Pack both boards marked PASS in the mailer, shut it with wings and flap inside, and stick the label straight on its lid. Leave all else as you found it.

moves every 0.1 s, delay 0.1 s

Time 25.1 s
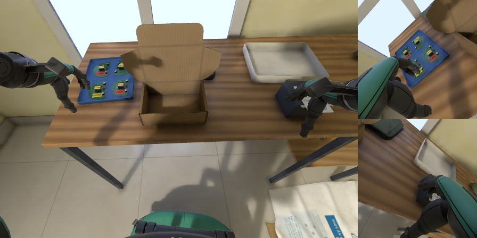C556 R576588315500600500509500600096t515488623i521606624m504606625r487607622l472604602e623558222 L426589332500600499497499400069t515495624i524412626m506410625r490460566l479461560e399587242 E506547

L489522546502493500500t500487500i500511500m500512500
L489522546502493500500t500490500i500505500m500511500
L490522547502493500500t500497500i500505500m500505500
L490521547502493500500t500498500m500504500
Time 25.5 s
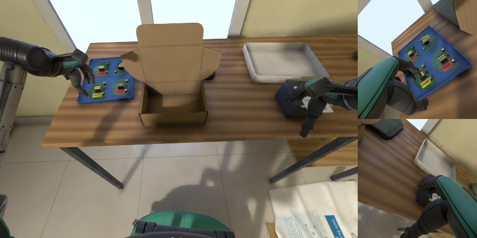C556 R576588315500600500509500600096t515488623i521606624m504606625r487607622l472604602e623558222 L421600355500600500509500400042t515481624i524424626m506425625r490460566l479461560e403586256 E506547

L491519541502494501500t500497499i500504499m500502499l500500499
L493515532502495501500t500501500i500501500m500501500
L496509520t500498500i500502500m500502500
Lt501490498i499505499m500505499r500500498l500500498
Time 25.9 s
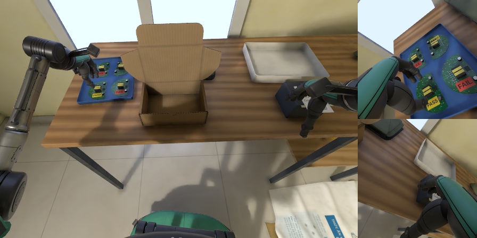C556 R576588315500600500509500600096t515488623i521606624m504606625r487607622l472604602e623558222 L418606368499600501516501401039t515480624i524427625m506427625r490460566l479461559e407585264 E506547

Lt500499500i500499500m501500500r499500500l500500501
Li500498500r500500501l500500501
Lm500497501r500500501
L499505499
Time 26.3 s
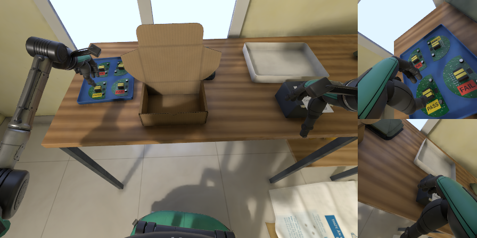C556 R576588315500600500509500600096t515488623i521606624m504606625r487607622l472604602e623558222 L418607369499600502516502401037t515479624i524427625m507427625r490460566l478461560e407585265 E506547

L498511497
L499516497
L500518499t500499500i500501500m500501500
L500516500t500495500i500504500m500505500
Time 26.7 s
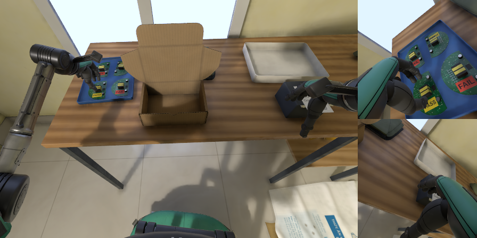C556 R576588315500600500509500600096t515488623i521606624m504606625r487607622l472604602e623558222 L417612369499600502516502401038t515479624i524427625m506427625r490460566l478461560e408586263 E506547

L500510500
L500506500t500496500i500504500m500505500
Lt500496500i500504500m500505500
Li500504500m500505500
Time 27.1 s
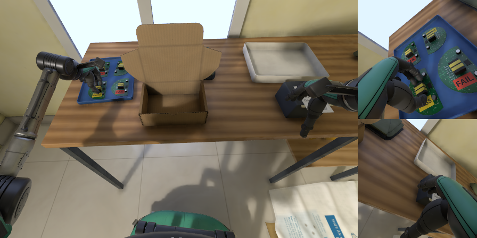C556 R576588315500600500509500600096t515488623i521606624m504606625r487607622l472604602e623558222 L417616369499600502516502401027t515474624i524432625m506433625r490460566l478461560e408587262 E506547

Lt500497500i500504500m500505500
Lt500501500i500505500m500500499
L500499499i500505500
L500495499t500494499i500501500m500503499
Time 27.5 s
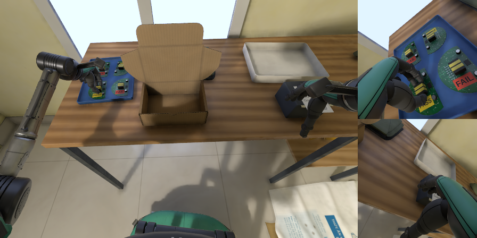C556 R576588315500600500509500600096t515488623i521606624m504606625r487607622l472604602e623558222 L417616369499600502516503401024t515475624i524436626m506435625r490460566l478461560e408587262 E506547

L500489500t501486497i499503499m500507499r500500497l501500498
L500481500t502480494i499505497m500510497
L500476500t502482495i499507497r500500497l501500497
L500481500i499509497m500510496r500500497l501500497
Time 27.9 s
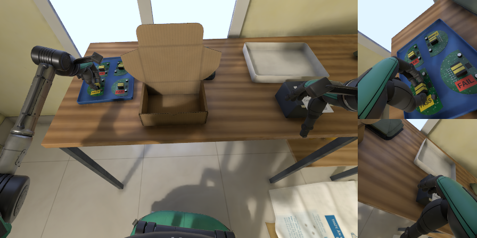C556 R576588315500600500509500600096t515488623i521606624m504606625r487607622l472604602e623558222 L417611368499600503516503401021t515472624i524435625m506436626r490460564l479461558e408586263 E506547

Lr500500497
Lt501483495r500500497l500500498
Li499508498m499510496r500500497l500500498
L500499500t501484496i499507499m499509497
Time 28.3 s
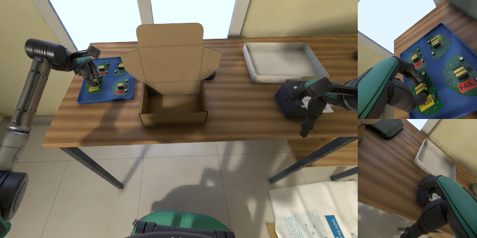C556 R576588315500600500509500600096t515488623i521606624m504606625r487607622l472604602e623558222 L417607368499600502516503401021t516472624i524436625m507436625r490460560l479461555e407585264 E506547

L508497494t500493498i499503499m500504498r500499500
L518493486t500500499i500500499m501500500r500500502l500500501
L529490477t500499500
L537487470499501501500t500499500
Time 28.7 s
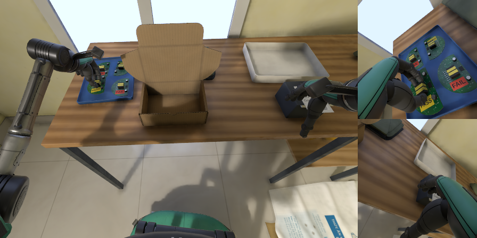C556 R576588315500600500509500600096t515488623i521606624m504606625r487607622l472604602e623558222 L422605364499600503516503401024t516474624i524435625m507435626r490460560l479461554e408586262 E506547

L542486468499502501500t500497500i500500501m499502499r500500505l500500505
L544486469t500491498i499503500m499506498r500499503l500500503
L547487473499501501500t501485496i499506499m499508497r500499499l500499500
L549488477499502502500t501487496i499505498r500500497l501499497
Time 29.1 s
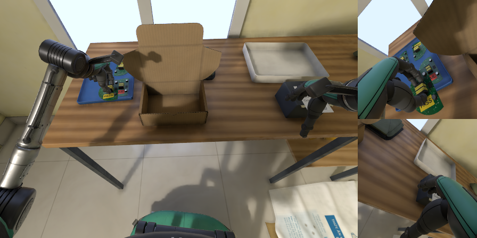C556 R576588315500600500509500600096t515488623i521606624m504606625r487607622l472604602e623558222 L440600351498600503514503401023t516473624i524435625m507436625r490460564l478461558e410590258 E506547

L552489482t500489497r500500497
L554491487500502501500t500491498i499504499m499506498r500500497l501499498
L555494492500503502500t500490498l500500498
L555496496500503502500t500489498r500500497l500500498
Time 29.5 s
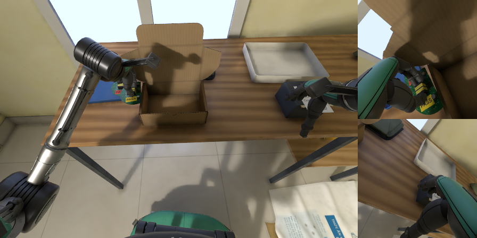C556 R576588315500600500509500600096t515488623i521606624m504606625r487607622l472604602e623558222 L466595344495600503510503401022t516473624i523435625m506436625r491460560l479459554e422592265 E506547

L555498499499503502500t500489498i500504499l500500498
L556499502500503502500t499491498i500503499m500505498r499499498l500499498
L556500504501503502500t499493499i500502500m500504499e534492521
L556501504501503502500t499495499i500501500m500503499r499498499e525484526
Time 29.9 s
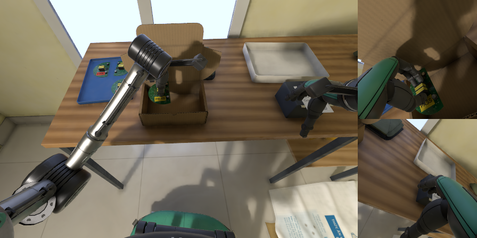C556 R576588315500600500509500600096t515488623i521606624m504606625r487607622l472604602e623558222 L487595344492600503507504400022t515473624i523435625m506436625r490459557l479459552e434592272 E506547

L549502503501503502500t499496499r500499501l500500501e518481527
L538503502500503502500t499497499i500501500m500503499r500500502l500501502e518486518
L523502501500502501500t499498499m500502499r500501504l501501503e514493508
L509500500i500500499l501501503
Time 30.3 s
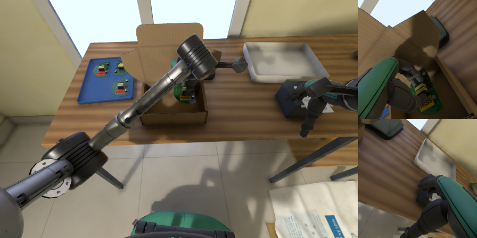C556 R576588315500600500509500600096t515488623i521606624m504606625r487607622l472604602e623558222 L506596345488599504502504400023t515474625i524435625m506436626r490458559l478459553e444585282 E506547

L501500500r500500503l501501503
Lt500496500r500500502
Lt501492499i500502500m500504499
L500511499t501487497i499505499m500507498r500500498l500499498
